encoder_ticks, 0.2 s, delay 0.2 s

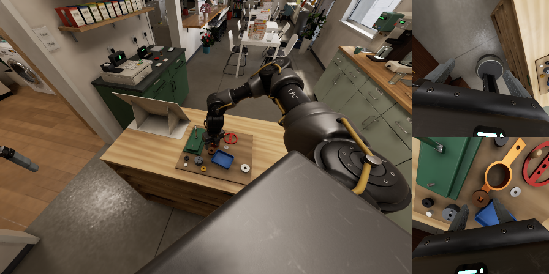R joints 89 45 -120 104 -59 -11 -25, 483 -341 82, 6 -1 -100, -14 -99 0, 56. L joints 119 36 -113 94 -84 23 144, 548 315 360, 0 0 -100, 0 -100 0, 110. Torso joints 870. Head -35 49. Camera 114 -44 713, 54 -37 -76, -57 -82 0
3062,2557,681,3233,1379,1922,1769,56,3402,2462,765,3113,1093,2305,3684,110,870,1655,2611

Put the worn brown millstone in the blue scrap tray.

3044,2539,677,3181,1385,1966,1712,56,3402,2462,765,3114,1093,2305,3685,110,870,1655,2611
